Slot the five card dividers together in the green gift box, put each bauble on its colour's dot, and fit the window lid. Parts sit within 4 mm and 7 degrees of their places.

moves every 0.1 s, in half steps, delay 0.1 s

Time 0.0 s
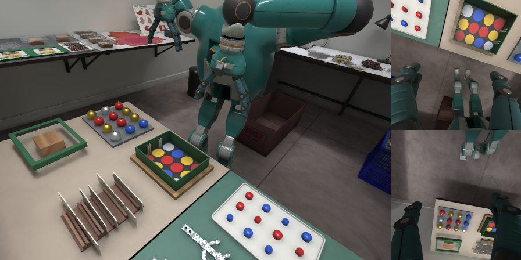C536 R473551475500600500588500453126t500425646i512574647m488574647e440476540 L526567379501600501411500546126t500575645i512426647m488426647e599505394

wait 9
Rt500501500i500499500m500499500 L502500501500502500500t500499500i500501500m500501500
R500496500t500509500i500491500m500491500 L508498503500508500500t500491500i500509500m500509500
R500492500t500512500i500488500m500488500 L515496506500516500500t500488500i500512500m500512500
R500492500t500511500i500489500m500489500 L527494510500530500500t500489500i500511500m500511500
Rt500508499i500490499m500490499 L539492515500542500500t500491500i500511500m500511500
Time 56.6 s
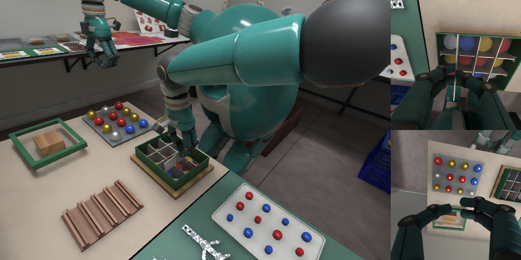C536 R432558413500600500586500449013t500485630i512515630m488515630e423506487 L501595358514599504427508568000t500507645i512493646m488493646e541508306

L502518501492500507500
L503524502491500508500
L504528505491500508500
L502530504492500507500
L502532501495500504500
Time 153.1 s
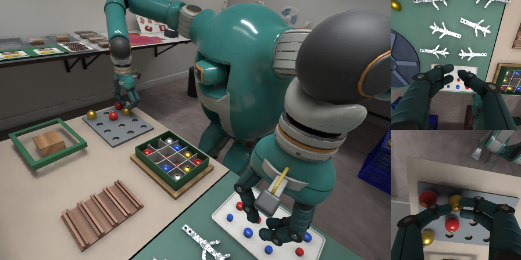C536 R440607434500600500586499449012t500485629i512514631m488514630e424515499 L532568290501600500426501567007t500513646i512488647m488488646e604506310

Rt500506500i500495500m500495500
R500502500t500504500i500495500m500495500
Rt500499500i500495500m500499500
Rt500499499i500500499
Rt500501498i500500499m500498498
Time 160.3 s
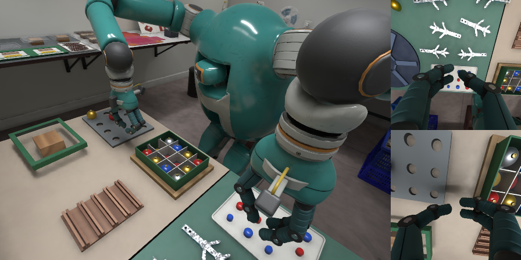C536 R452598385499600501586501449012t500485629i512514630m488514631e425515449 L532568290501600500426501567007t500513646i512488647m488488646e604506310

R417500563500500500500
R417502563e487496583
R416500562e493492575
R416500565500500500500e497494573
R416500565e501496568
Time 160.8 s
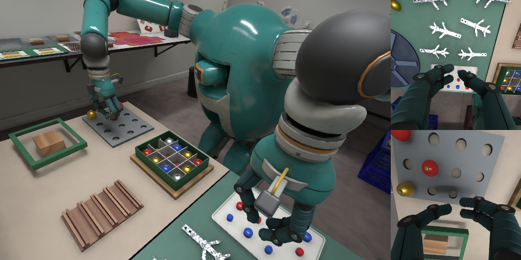C536 R430599402500600501586501449012t500485629i512514630m488514631e421514471 L532568290501600500426501567007t500513646i512488647m488488646e604506310

R419502561
R424504558500500500500
R441516545
R460526530
R481532516
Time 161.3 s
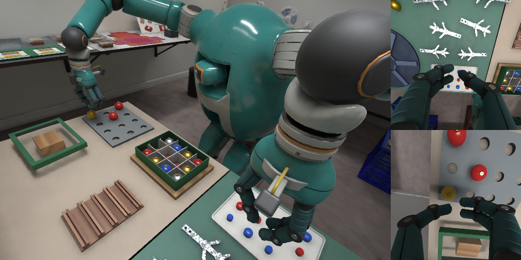C536 R410600418501600500586499449012t500485629i512514630m488514631e421515487 L532568290501600500426501567007t500513646i512488647m488488646e604506310

R494530505
R500524500
R500516500
hold
hold
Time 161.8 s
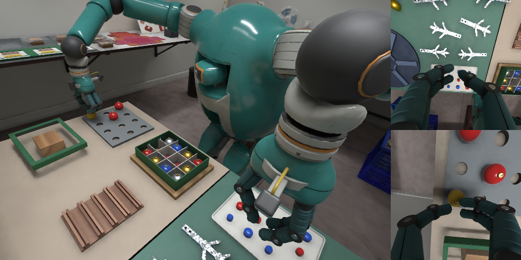C536 R407607420500600500586500449012t500485629i512514630m488514631e421519487 L532568290501600500426501567007t500513646i512488647m488488646e604506310

hold
R502504497t500506500i500496500m500494499
R502508494
Ri500496501m500495500
Rt500504500i500496500m500495500
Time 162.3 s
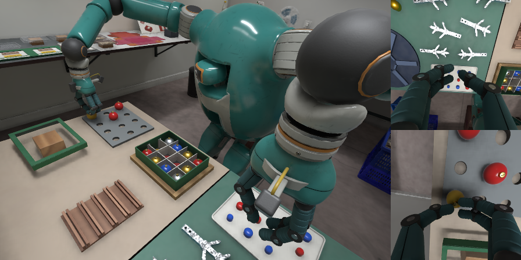C536 R407608419500600500586500449004t500489629i512511630m488510630e421519486 L532568290501600500426501567007t500513646i512488647m488488646e604506310

Ri500495500m500495500
Rt500498500i500495500
Rt500500499i500498499m500500499
hold
Rt500504499i500499499m500500499
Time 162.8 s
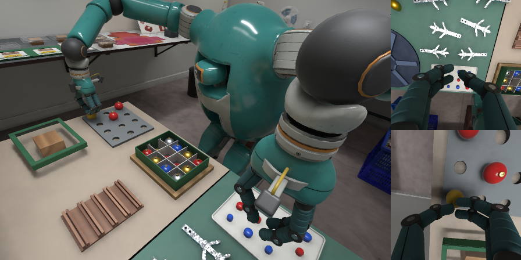C536 R408608419500600500586500449001t500489630i512508631m488505630e421519486 L533568290501600500426501567007t500513646i512488647m488488646e604506310

Rm500499500
Rt500503499
R500500500
R500492500
R500478500
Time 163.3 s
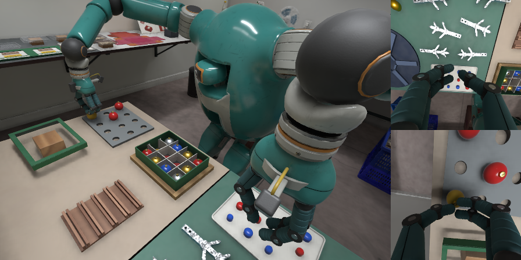C536 R407608419500600500586500449000t500490630i512510631m488505630e421519486 L532568290501600500426501567007t500513646i512488647m488488646e604506310

R500462500
R500454500e506472509
R498458499
R498470499
R500486500
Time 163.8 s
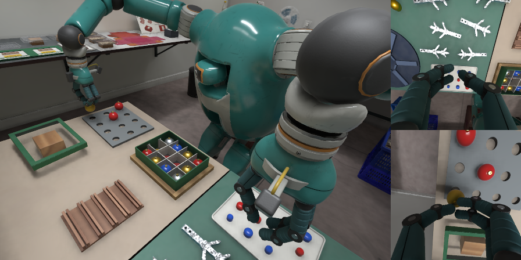C536 R407598419500600500586500449000t500490630i512510631m488505630e422514488 L533568290501600500426501567007t500513646i512488647m488488646e604506310

R500494500
hold
hold
R501488498
R505476496500498500500
R524476485499492502500
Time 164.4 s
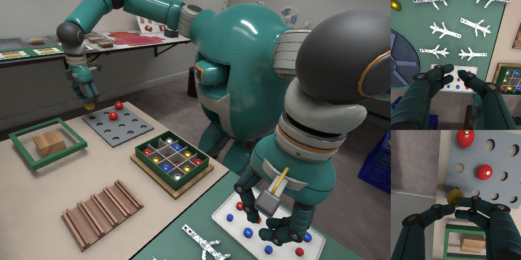C536 R408596419500600500586500449000t500490630i512510631m488505630e422513488 L532568290501600500426501567007t500513646i512488647m488488646e604506310

R549484472499484502500
R571492459499476502500
R586498450499470502500e497492455
R592500444499468502500e497492440
R595498444499468502500e499492434
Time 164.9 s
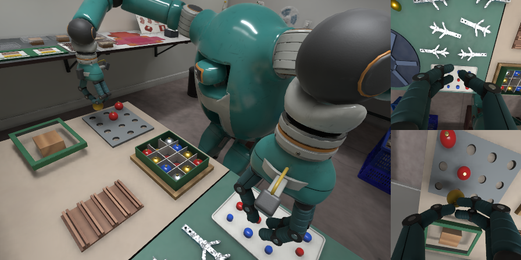C536 R422592411499600499593501464000t500490630i512510631m488505630e422511483 L532568290501600500426501567007t500513646i512488647m488488646e604506310

R595500444499468502500
R597498445499466502500
R597500445499466502500i500497498
R594500446499468502500
R594500446499468502500e521498413
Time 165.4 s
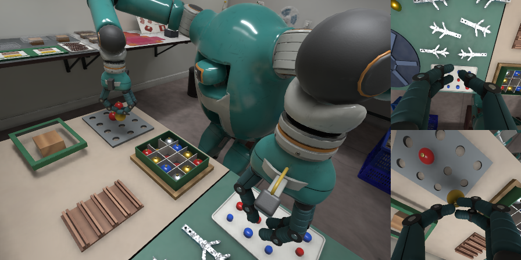C536 R447592396496600498600503495000t500490630i512510631m488505630e422511463 L532568290501600500426501567007t500513646i512488647m488488646e604506310

R595498444499468502500e529494409
R594498446498468503500
R591500449499470502500
R578506456499474502500
R559512465499478502500
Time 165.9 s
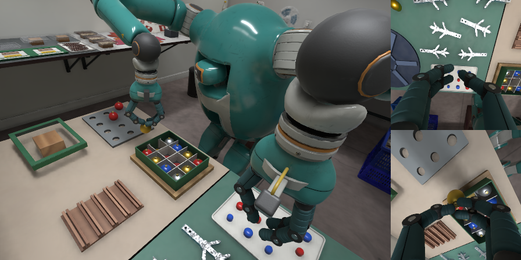C536 R472592381495600496597506524000t500490630i512510631m488505630e430511439 L532568290501600500426501567007t500513646i512488647m488488646e604506310

R533520480
R513526492
R503532500
R500534500
R500534500e502514494
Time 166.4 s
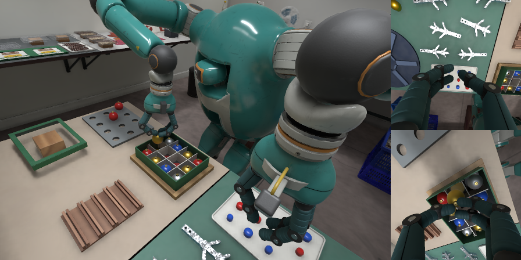C536 R481598377494600496594507533000t500490630i512510631m488505630e435516430 L532568290501600500426501567007t500513646i512488647m488488646e604506310

R499534502
R499534502
R502534501
R500520500500498500500
R500506500
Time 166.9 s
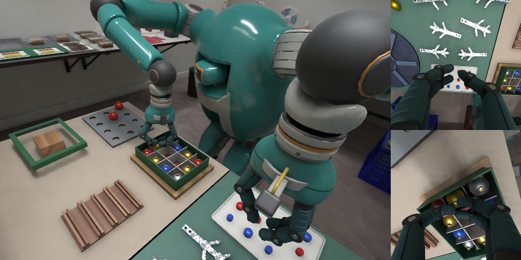C536 R481607377494600496594507533000t500490630i512510631m488505630e435521428 L532568290501600500426501567007t500513646i512488647m488488646e604506310

hold
hold
Rt500501500i500498499
Rt500499500i500499500
Rt500498500i500502500m500502500
Rt500497500i500503500m500503500
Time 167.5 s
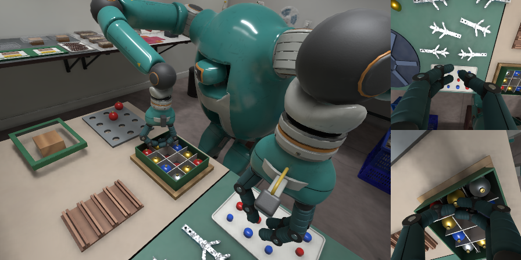C536 R481608377494600496594507534000t500490630i512510631m488505630e435521428 L532568290501600500426501567007t500513646i512488647m488488646e604506310

Rt500495500i500506500m500508500
Ri500504500m500508501
hold
hold
hold
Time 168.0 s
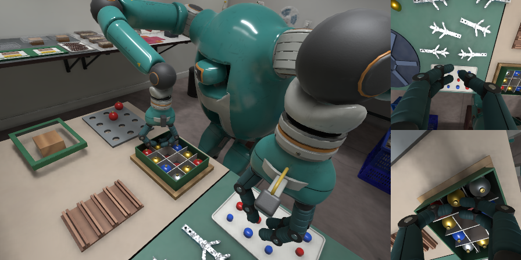C536 R481608377494600496594507534011t500485630i512514631m488513630e435521428 L532568290501600500426501567007t500513646i512488647m488488646e604506310

hold
R500494500
R500480500
R496466502500502500500
R492456507
R480462517500510500500
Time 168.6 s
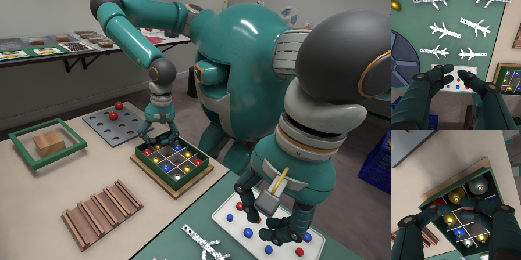C536 R480604377494600495594507533012t500485630i512515631m488514631e435519429 L532568290501600500426501567007t500513646i512488647m488488646e604506310

R460478533501520498500
R441494548502528497500e465488563
R427500560501534496500e461488581
R422500564500538497500
R421500565501538498500
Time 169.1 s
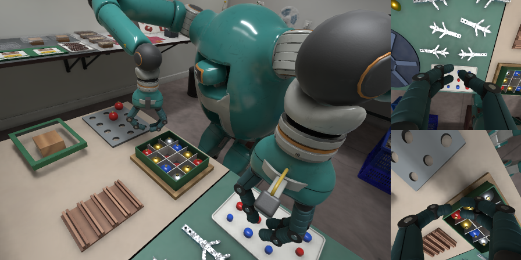C536 R468598387495600497599505514012t500485630i512515631m488514631e427514443 L532568290501600500426501567007t500513646i512488647m488488646e604506310

R421502565502538497500
R421500565502538497500
R421500565502538497500e488492592
R421502565502538497500e494494591
R422502564501536498500e499496587
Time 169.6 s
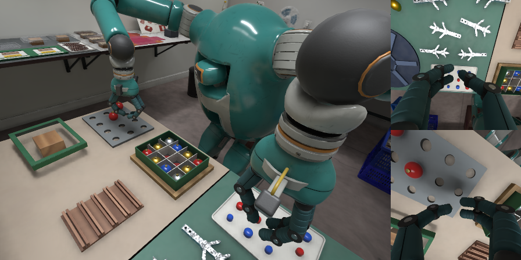C536 R447598404498600499598502479012t500485630i512515631m488514631e421513469 L532568290501600500426501567007t500513646i512488647m488488646e604506310

R423502562501536498500e505494576
R436508552502530497500
R457520537501522498500
R473530522500512500500
R488532509
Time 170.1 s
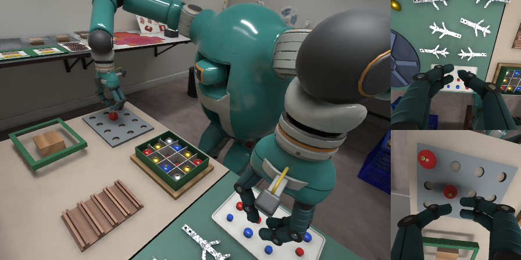C536 R430600419500600500587499451012t500485630i512515631m488514631e422513487 L532568290501600500426501567007t500513646i512488647m488488646e604506310

R499528502500502500500
R501520498
R500510500
R500504500
hold
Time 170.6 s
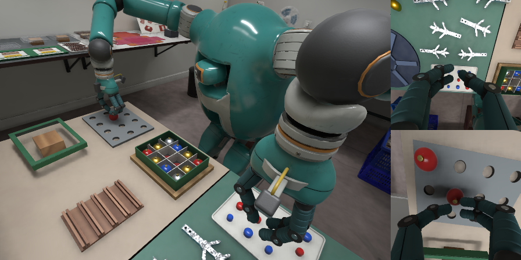C536 R428607420501600500586499449012t500485630i512515631m488514631e421516487 L532568290501600500426501567007t500513646i512488647m488488646e604506310

hold
hold
R500504500t500506500i500494499m500495500
R500508503
R500508503m500495500
Rt500504500i500495500m500495500
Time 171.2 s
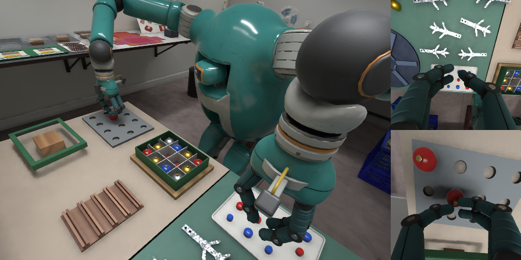C536 R428608420500600500586499449004t500489630i512510630m488510631e421517487 L532568290501600500426501567007t500513646i512488647m488488646e604506310

Rt500499500i500500501m500495500
Ri500499500m500500499
Rt500500498i500499498m500500499
Ri500499499
Rt500502499i500498499m500499500
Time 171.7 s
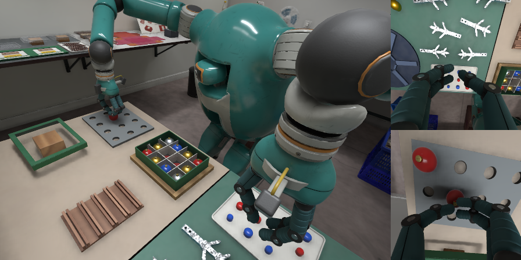C536 R428608420500600500586499449002t500489629i512509630m488507630e421517487 L532568290501600500426501567007t500513646i512488647m488488646e604506310

hold
hold
R500498500
R500490500
R500478500
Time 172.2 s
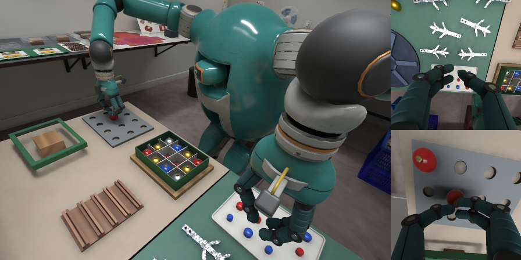C536 R428608420501600500586499449001t500490629i512509631m488506630e421517487 L532568290501600500426501567007t500513646i512488647m488488646e604506310

R498462499
R498454499
R500458500
R500470500
R500484500
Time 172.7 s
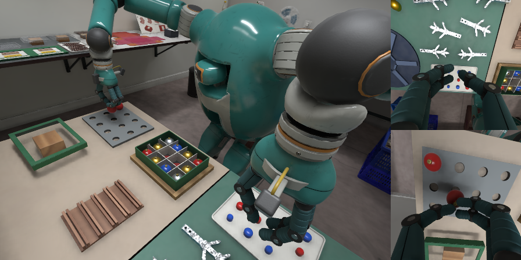C536 R428598420500600499586499449001t500490629i512509631m488506630e422513490 L532568290501600500426501567007t500513646i512488647m488488646e604506310

hold
hold
hold
R500488500
R502478497
R518476483e500484483
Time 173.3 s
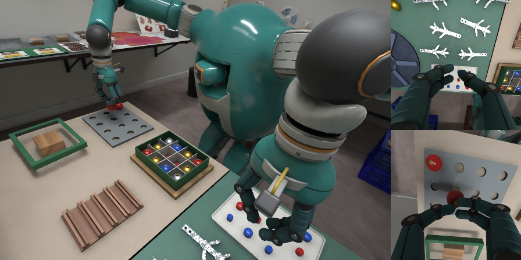C536 R428596420501600500586499449001t500490629i512509631m488506630e423512490 L532568290501600500426501567007t500513646i512488647m488488646e604506310

R537482468
R556490449
R570496437
R578500433e499496409
R579500432499500502500
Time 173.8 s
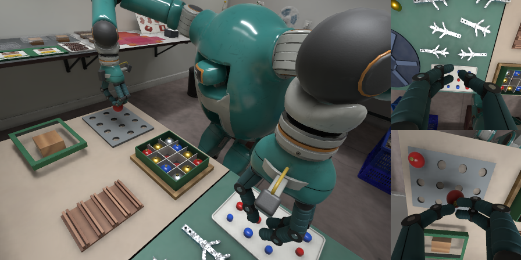C536 R439592410500600500586500449001t500490629i512509631m488506630e422510479 L532568290501600500426501567007t500513646i512488647m488488646e604506310

R579498432
R579500432
R579500432500500500500
R579500432e532502399
R579498432e538500403
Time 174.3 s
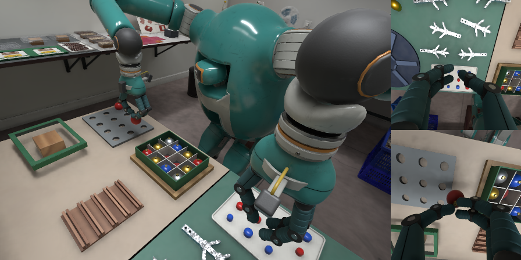C536 R460592392499600500586501449001t500490629i512509631m488506630e425510453 L532568290501600500426501567007t500513646i512488647m488488646e604506310

R579498432499500502500e544498408
R579498432
R579502432
R578502433
R574500435
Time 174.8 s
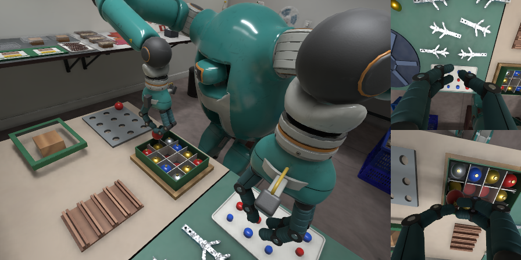C536 R482592374498600500586502449001t500490629i512509631m488506630e437511428 L532568290501600500426501567007t500513646i512488647m488488646e604506310

R563504447499500502500e555506441
R547512461e547504455
R524520478
R509524492
R500532500
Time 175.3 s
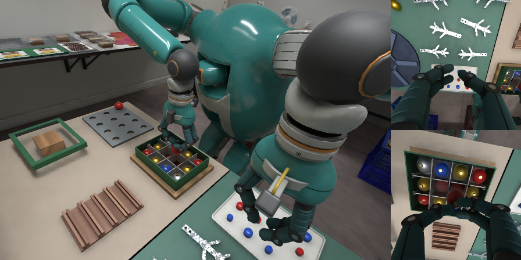C536 R496594361497600500586503449001t500490629i512509631m488506630e449514414 L533568290501600500426501567007t500513646i512488647m488488646e604506310

R500534500
R500536500
R502536501
R502534501
R500530500
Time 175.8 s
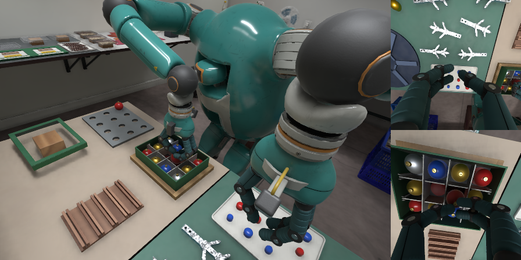C536 R496603361497600500586502449001t500490629i512509631m488506630e450520412 L532568290501600500426501567007t500513646i512488647m488488646e604506310

R500520500
R500508500
hold
hold
Rt500501500i500499499
Rt500501500i500499500
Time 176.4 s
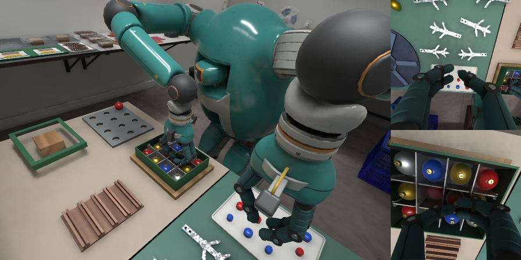C536 R496608361497600500586502449001t500490629i512509631m488506630e450523412 L532568290501600500426501567007t500513646i512488647m488488646e604506310

Rt500498500i500502500m500502500
Rt500497500i500503500m500503500
Rt500495500i500505500m500506500
Rm500506500
Rm500505501
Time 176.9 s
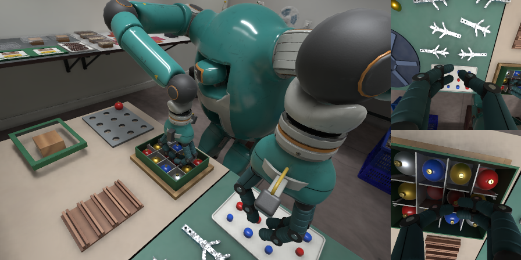C536 R496608361497600500586502449006t500487629i512512631m488509630e450522412 L532568290501600500426501567007t500513646i512488647m488488646e604506310

hold
hold
Rm500501500
R500492500
R500480500
R496466502
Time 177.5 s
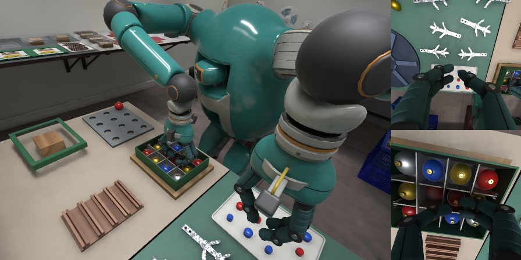C536 R496607361497600500586502449012t500485629i512514631m488514631e450522412 L532568290501600500426501567007t500513646i512488647m488488646e604506310

R491454508e490464513
R478460526
R461480545
R446496562
R437500573501500498500
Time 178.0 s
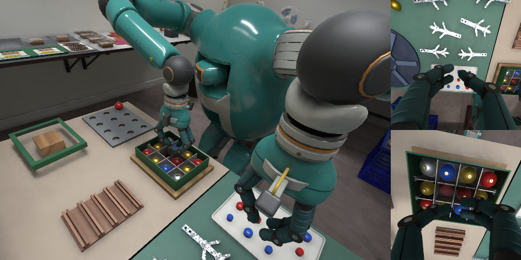C536 R492598366497600500586502449012t500485629i512514631m488514631e445515418 L533568290501600500426501567007t500513646i512488647m488488646e604506310

R433500579e440486580
R430500580e446482585
R431500578e450486590
R431502578501500498500e455490596
R431502581
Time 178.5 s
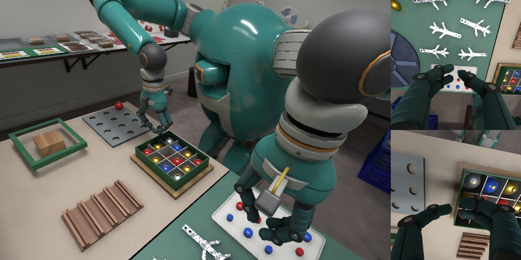C536 R474598387498600499586501449012t500485629i512514631m488514631e429512440 L532568290501600500426501567007t500513646i512488647m488488646e604506310

R431500578
R431502581
R430500580
R431500578
R433500579501500498500e501488608
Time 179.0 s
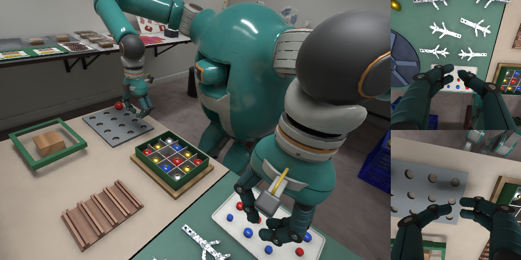C536 R455598409499600500586501449012t500485629i512514631m488514631e422511468 L532568290501600500426501567007t500513646i512488647m488488646e604505310

R431500581
R433500579
R431500578
R432502577
R442508567
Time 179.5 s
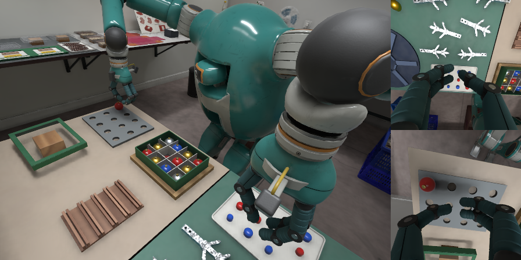C536 R437598430500600499586500449012t500485629i512514631m488514631e425509497 L532568290501600500426501567007t500513646i512488647m488488646e604506310

R458522549
R475532529
R489534512
R499528502e494506488
R501518498e495498484
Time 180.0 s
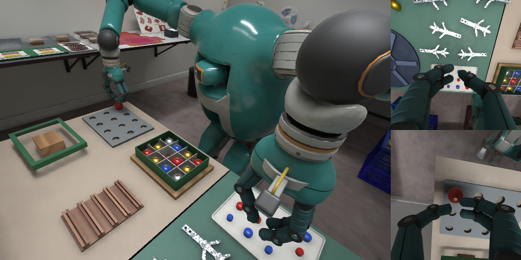C536 R427604441500600499586500449012t500485629i512514631m488514631e428512508 L532568290501600500426501567007t500513646i512488647m488488646e604506310

R501510498500500500500e496502492
R500504500
hold
hold
hold
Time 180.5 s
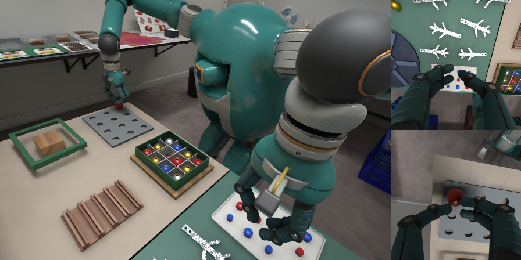C536 R427607441500600500586500449012t500485629i512514631m488514631e427512506 L532568290501600500426501567007t500513646i512488647m488488646e604505310

R500504500t500505500i500495500m500495500
R500508500
R500508500t500505500i500495500m500495500
Rt500504500i500495500m500495500
Rt500503500i500495500m500495500
